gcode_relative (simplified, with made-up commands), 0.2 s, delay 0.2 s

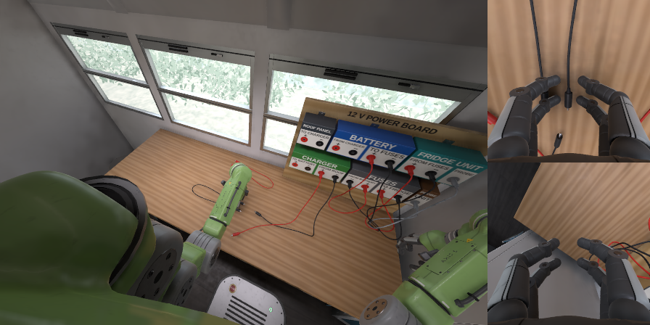R 423 -417 222, 0 0 -100, 76 64 0, 26, tips 19 -21 147, 18 21 147, -18 21 147, -18 -21 146. L 473 230 20, 0 9 -100, 100 0 0, 26, tips 18 21 147, 18 -21 147, -18 -21 147, -18 21 147. Base. Camera 104 30 826, 59 26 -76, 40 -92 0

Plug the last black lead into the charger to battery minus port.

T1 G91 G1 X0.0 Y0.0 Z0.0 A0.0 B0.0 C0.0 S26.2
T2 G91 G1 X-0.6 Y-0.4 Z-1.0 A0.0 B0.0 C0.0 S10.6
T2 M100 (thumb) 0.0 -3.2 0.0
T2 M100 (index) 0.0 2.8 0.0
T2 M100 (middle) 0.0 2.8 0.0
T2 M100 (ring) 0.0 -2.8 0.0
